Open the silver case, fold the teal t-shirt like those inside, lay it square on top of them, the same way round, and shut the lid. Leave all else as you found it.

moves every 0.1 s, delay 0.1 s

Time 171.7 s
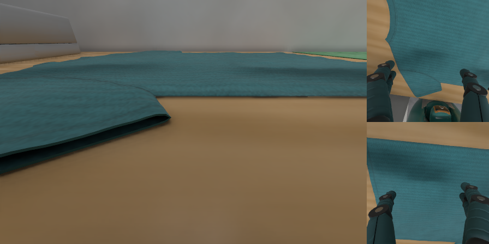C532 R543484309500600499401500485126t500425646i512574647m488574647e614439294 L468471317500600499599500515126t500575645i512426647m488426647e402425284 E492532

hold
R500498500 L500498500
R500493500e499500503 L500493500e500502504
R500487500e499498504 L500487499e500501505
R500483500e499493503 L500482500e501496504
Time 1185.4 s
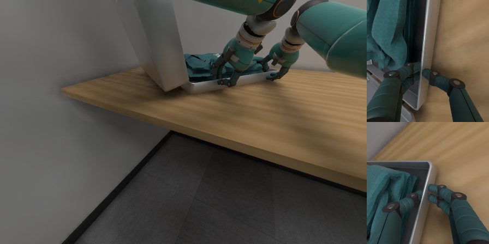C534 R589536395518573566564542436004t500486644i512508646m488507646e562506285 L531538363482584550544553427000t500497639i512483647m488483648e475478302 E508534

hold
hold
hold
hold
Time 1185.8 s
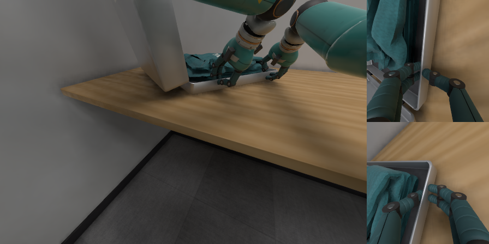C534 R588536396517573566564542436004t500486644i512508646m488507646e562506285 L531538363481584550544553427000t500497639i512483647m488483648e475478302 E508534

hold
hold
hold
hold
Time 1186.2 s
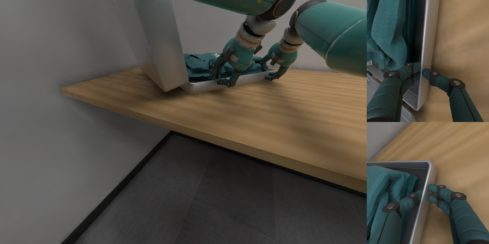C534 R588537396517573566564543437004t500485644i512507646m488506646e562505285 L531538363481584550544553428000t500497639i512483647m488483648e475478302 E508534

hold
hold
R500500500500500500500 L500500500500500500500
hold
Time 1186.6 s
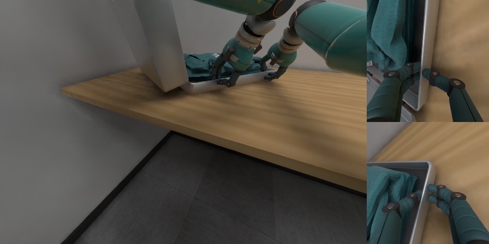C534 R587537396517573566565543437004t500485644i512506646m488506646e562505285 L531538363481584550544553428000t500497639i512483647m488483648e475478302 E508534

hold
Rt500528485i500478488m500479489
hold
hold
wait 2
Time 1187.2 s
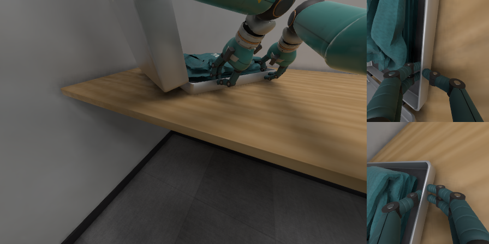C534 R588537396518574565564542436003t500484644i512505646m488505646e562505285 L531538363481585550544553427000t500497639i512483647m488483648e475478302 E508534

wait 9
B500499501
B501497504
B502494507
B503492508
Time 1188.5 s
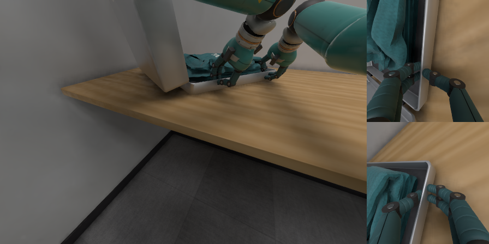C534 R588537396518574565564541435003t500485644i512506646m488505646e563505286 L531538363481585550544553427000t500498639i512483647m488483648e475478302 E508534

B503492509
B503492509
B503494507
B502496505
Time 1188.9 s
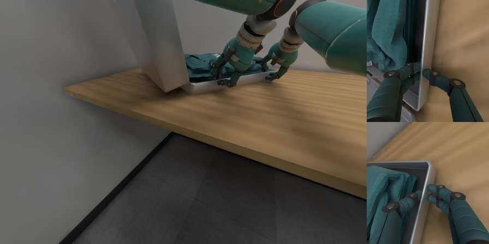C534 R588537395518574565564541435003t500485644i512506646m488505646e562505285 L531538363481585550544553427000t500498639i512483647m488483648e475478302 E508534

hold
Lt500484490i500525488m500526487
hold
B500499501
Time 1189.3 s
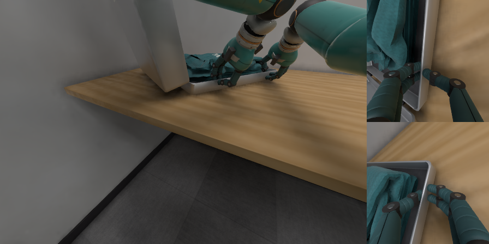C534 R588537396518574565564541435003t500485644i512506646m488505646e562505285 L531538363482585550544553427000t500498639i512483647m488483648e475478302 E508534

hold
B501498502
B501498502
B501497502
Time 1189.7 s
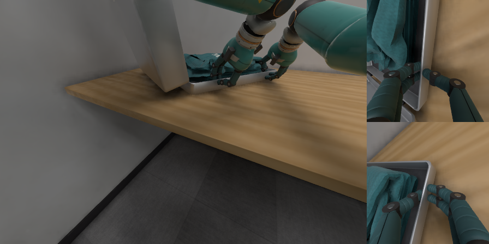C534 R588536396518574565564541435003t500485644i512506646m488505646e562505285 L531538363481585550544553427000t500498639i512483647m488483648e475478302 E508534

B501497502
B501497503
B501497503
B501497504
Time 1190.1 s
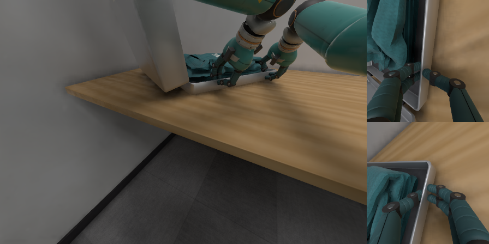C534 R588537396518574565564541435003t500485644i512506646m488505646e562505285 L531538363481585550544553427000t500498639i512483647m488483648e475478302 E508534

B501496504
B502496504
B502496504
B502496505
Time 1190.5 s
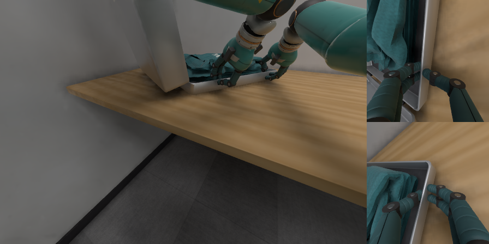C534 R588537396518574565564541435003t500485644i512506646m488505646e562505285 L531538363481585550544553427000t500498639i512483647m488483648e475478302 E508534

B501495505
B501495505
B502495505
B502495506
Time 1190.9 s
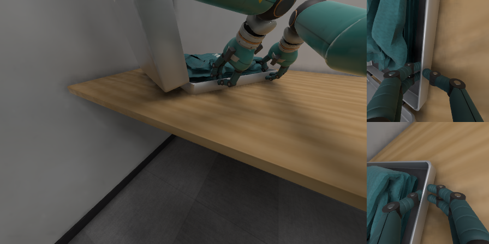C534 R588537395518574565564541435003t500485644i512506646m488505646e562505286 L531538363481585550544553427000t500498639i512483647m488483648e475478302 E508534

B502495506
B502495505
B502495505
B502495506
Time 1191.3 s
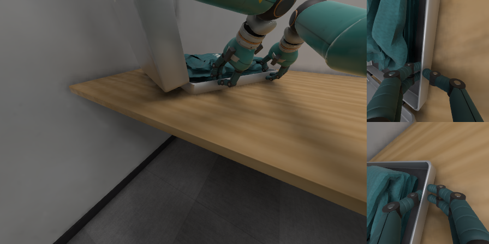C534 R588536395518574565564541435003t500485644i512506646m488506646e562505285 L531538363482585550544553427000t500498639i512483647m488483648e475478302 E508534

B502495506
B502495506
B502495505
B502495505
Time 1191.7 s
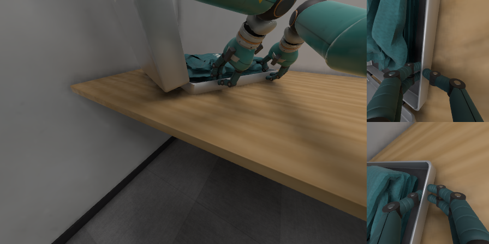C534 R589536395519574565564541435004t500485644i512507646m488506646e562505285 L531538363482585550544553427000t500498639i512483647m488483648e475478302 E508534

Rt500526485i500476487m500477488 B502495505
B501495505
B501495505
B502496505
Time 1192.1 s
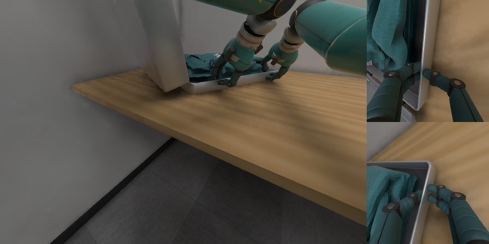C534 R589536395519574565564541435004t500485644i512506646m488506646e562505285 L531538363482585550544553427000t500498639i512483647m488483648e475478302 E508534

B502496505
B501496504
B501496504
B501496504
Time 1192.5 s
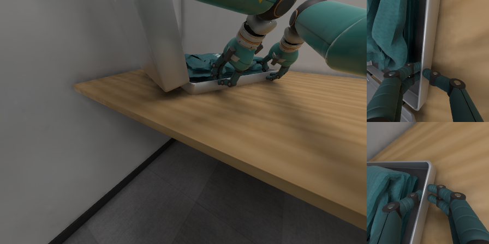C534 R589536395519574565564541435004t500485644i512507646m488506646e562505285 L531538363482585550544553427000t500498639i512483647m488483648e475478302 E508534

B501497504
B501497503
B501497503
B501497503
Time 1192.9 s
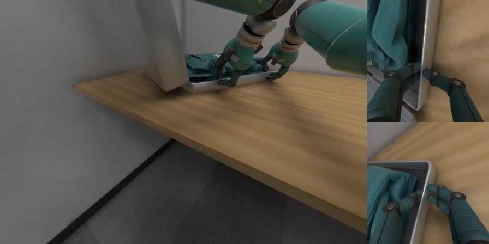C534 R589536395519574565564541435004t500485644i512507646m488506646e562505285 L531538363482585550544553427000t500498639i512483647m488483648e475478302 E508534

B501498503
B501498502
hold
B501499501
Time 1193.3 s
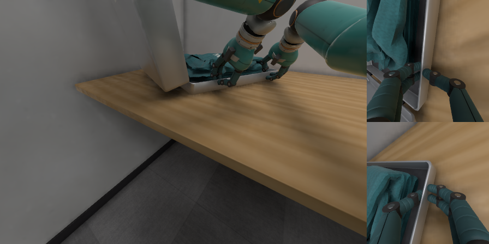C534 R588536395519574565564541435004t500485644i512506646m488506646e562505285 L531538363482585550544553427000t500498639i512483647m488483648e475478302 E508534

hold
hold
B500499501
Lt500483489 B500498502
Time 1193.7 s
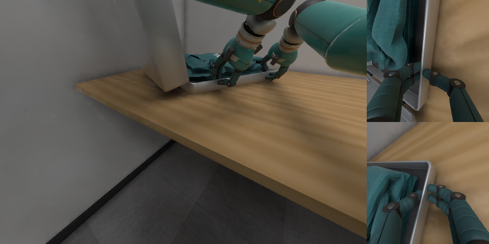C534 R588536396518574565564541435004t500485644i512506646m488506646e562505285 L531538363482585550544553427000t500498639i512483647m488483648e475478302 E508534

B501495505
B502493507
B503492508
B503494507
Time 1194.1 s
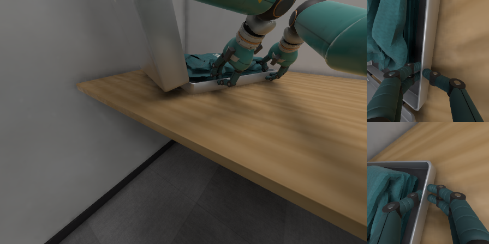C534 R588536395518574565564541435004t500485644i512506646m488506646e562505286 L531538363481585550544553427000t500498639i512483647m488483648e475478302 E508534

B502496504
hold
hold
B500500501
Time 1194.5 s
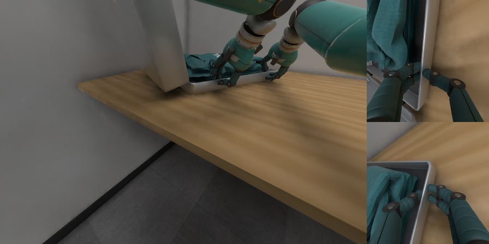C534 R588536396518574565564541435004t500485644i512506646m488506646e562505285 L531538363481585550544553427000t500498639i512483647m488483648e475478302 E508534

hold
B500498502
B501497502
B501497503
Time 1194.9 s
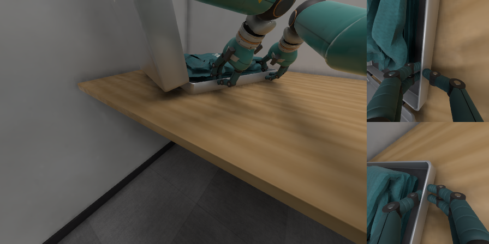C534 R588536396518574565564541435004t500485644i512506646m488506646e563505285 L531538363482585550544553427000t500498639i512483647m488483648e475478302 E508534

B501497503
B501497503
B501497503
B501497504
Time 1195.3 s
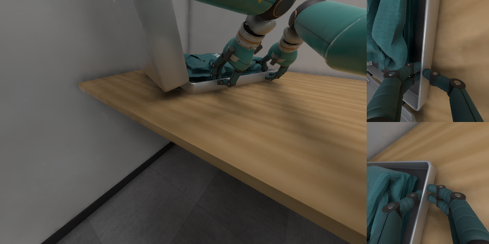C534 R588536396518574565564541435003t500485644i512506646m488506646e562505285 L531538363481585550544553427000t500498639i512483647m488483648e475478302 E508534

B502496504
B502495505
B502495505
B502496505
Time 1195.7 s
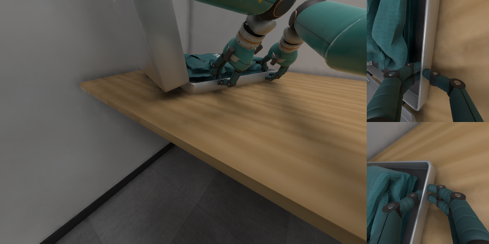C534 R588536395518574565564541435004t500485644i512506646m488506646e562505285 L531538363481585550544553427000t500498639i512483647m488483648e475478302 E508534

B502496505
B502495505
B501495505
B501495506
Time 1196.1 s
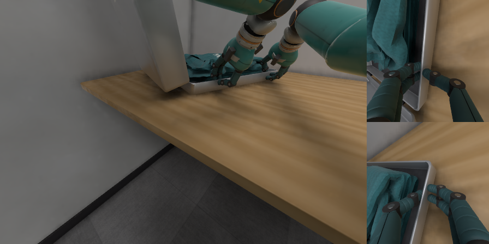C534 R588537395518574565564541435004t500485644i512506646m488506646e562505285 L531538363482585550544553427000t500498639i512483647m488483648e475478302 E508534

B502495506
B502495506
B502495505
B502495505
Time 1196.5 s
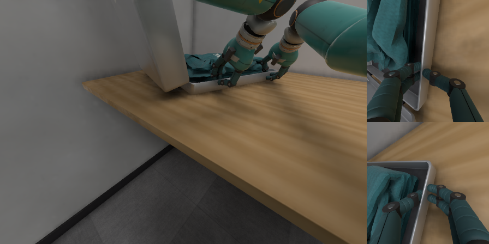C534 R589537395519574565564541435004t500485644i512506646m488506646e562505285 L531538363482585550544553427000t500498639i512483647m488483648e475478302 E508534

B502495505
B502495505
B502495505
B501495505
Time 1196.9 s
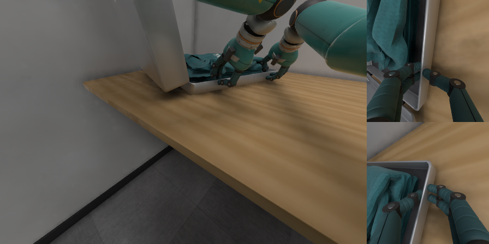C534 R589537395519574565564541435004t500485644i512506646m488506646e562505285 L531538363482585550544553427000t500498639i512483647m488483648e475478302 E508534

B501496505
B501496504
B502497504
B502497503
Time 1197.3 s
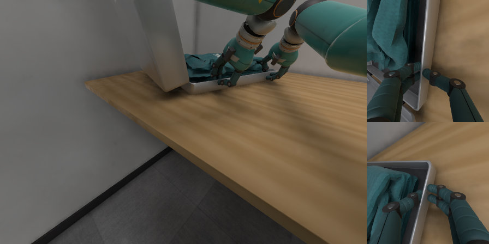C534 R589537395519574565564541435004t500485644i512507646m488506646e562505285 L531538363482585550544553427000t500498639i512483647m488483648e475478302 E508534

B501497503
B500497503
B501498503
B501498502
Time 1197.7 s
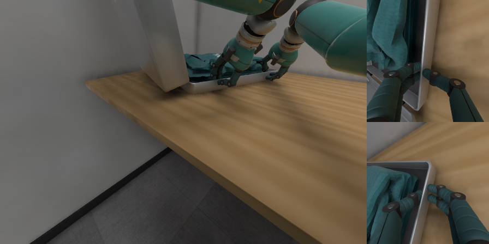C534 R588537395518574565564541435004t500485644i512506646m488506646e562505285 L531538363482584550544553427000t500498639i512483647m488483648e475478302 E508534

hold
B500499501
hold
hold
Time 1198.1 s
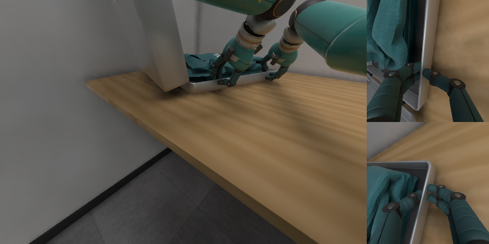C534 R588537396518574565564541435004t500485644i512506646m488506646e562505285 L531538363482585550544553427000t500498639i512483647m488483648e475478302 E508534

hold
hold
hold
hold
R500500500500500500500 L500500500500500500500
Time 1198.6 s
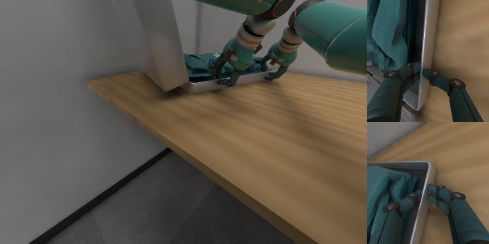C534 R588537396518574565564541435003t500485644i512506646m488505646e562505285 L531538363481584550544553427000t500498639i512483647m488483648e475478302 E508534

hold
hold
hold
hold
hold
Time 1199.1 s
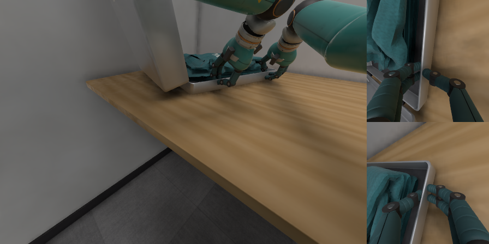C534 R588537396519574564564541434003t500485644i512505646m488505646e562504286 L531538363481585550544553427000t500498639i512483647m488483648e475478302 E508534

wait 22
Lt500483488i500524489
hold
hold
hold
hold
hold
hold
hold
hold
hold
hold
Rt500528484i500478488m500479488
hold
hold
hold
B500499501
B501497503
B502494505
B502492507
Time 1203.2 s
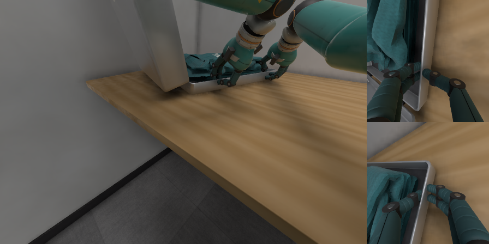C534 R588537396519574564563540434003t500485644i512505646m488505646e563505286 L531538363482585550544553427000t500498639i512483647m488483648e475478302 E508534

B502491508
B502491509
B503491509
B503492508
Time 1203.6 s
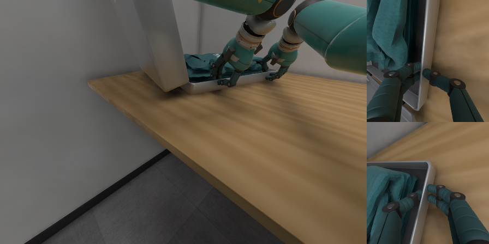C534 R589537395520575564563540434003t500485644i512506646m488505646e562505286 L531538363482585550544553427000t500498639i512483647m488483648e475478302 E508534

B502493507
B501494505
B501496504
hold
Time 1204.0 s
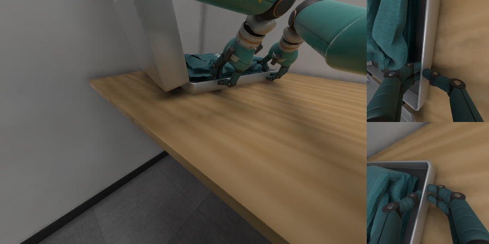C534 R589537395520575564563540434003t500485644i512506646m488505646e562505286 L531538363482585550544553427000t500498639i512483647m488483648e475478302 E508534

hold
hold
B500499501
hold
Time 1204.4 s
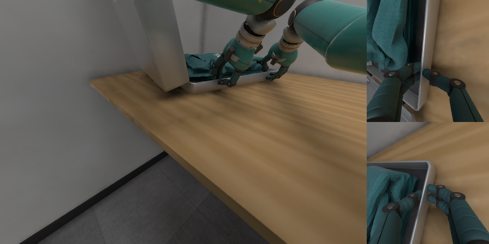C534 R589537395520574564563540434003t500485644i512506646m488505646e562505286 L531538363482585550544553427000t500498639i512483647m488483648e475478302 E508534

B500497502
B501497502
B501497503
B501497503
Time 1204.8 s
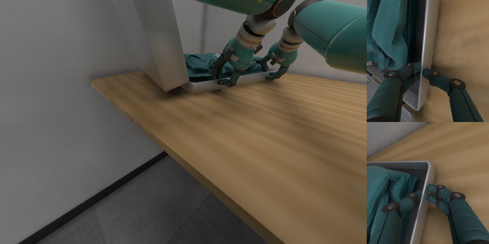C534 R588537395519574564563540434003t500485644i512506646m488505646e562505286 L531538363482585550544553427000t500498639i512483647m488483648e475478302 E508534

B501496503
B501496503
B501496504
B501496504
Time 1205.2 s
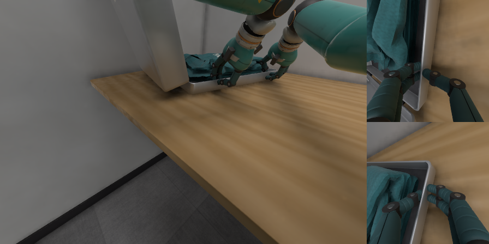C534 R588537395519574564563540434003t500485644i512506646m488505646e562505286 L531538363482585550544553427000t500498639i512483647m488483648e475478302 E508534

B501495504
B501495504
B501495505
B501495505
